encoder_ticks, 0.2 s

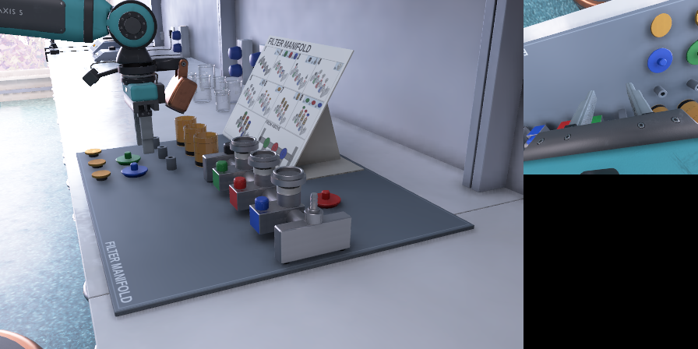R joints 8 -11 109 0 81 -9, 541 -69 113, 0 -1 -100, -2 100 -1, 54. Base. Camera 410 -1029 391, 34 87 -35, 93 -37 -2
2139,1926,3289,2044,2975,1943,54,0,0,2048

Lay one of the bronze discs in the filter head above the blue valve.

2065,1879,3351,2049,2961,2017,54,0,0,2048
